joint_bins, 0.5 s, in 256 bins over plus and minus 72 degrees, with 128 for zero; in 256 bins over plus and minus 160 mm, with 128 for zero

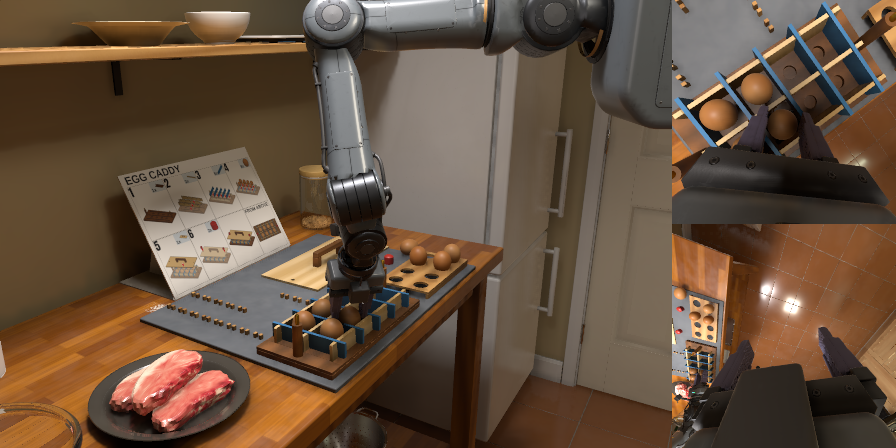R joints 153 4 -134 116 -29 42 -159, 390 -29 443, 0 0 -100, 0 -100 0, 94. L joints -9 93 -111 107 59 -14 -89, 19 562 68, 45 13 -89, 27 -96 0, 44. Torso joints 775. Base. Camera -992 520 559, 95 6 -30, 6 -100 -1

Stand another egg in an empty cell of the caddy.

128 128 128 128 128 128 128 255 126 138 128 139 129 131 125 146 128 128 128 128
